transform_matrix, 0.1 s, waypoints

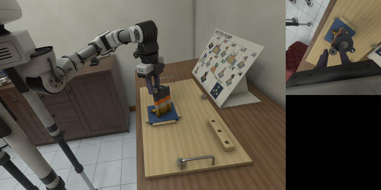R 607 -141 177, 0 0 -100, 91 42 0, 34. Base. Camera 377 -665 504, 27 81 -52, 90 -41 -17
matrix: -0.421 0.907 -0.002 0.607 0.907 0.421 0.000 -0.141 0.001 -0.002 -1.000 0.177; gripper: 0.034
base: 0.000 0.000 0.000

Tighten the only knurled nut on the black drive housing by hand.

matrix: -0.433 0.902 -0.002 0.607 0.902 0.433 0.001 -0.141 0.002 -0.002 -1.000 0.177
base: 0.001 0.000 0.000
